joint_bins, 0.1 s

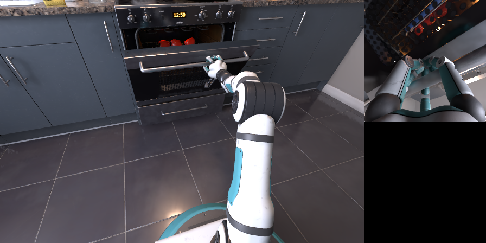R joints 24 35 82 -41 -38 35, 872 -249 661, 100 0 6, -6 0 100, 13, tips 0 -10 145, 11 -3 146, 10 14 144, -9 13 144, -11 -3 146. Torso joints 63. Base. Head -16 41. Camera 22 162 1018, 72 -21 -66, -28 -96 0

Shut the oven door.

129 125 133 129 126 127 20 128 128 128 128 128 128 128 128 128 128 128 128 128 128 128 128 133 128 128 128 128
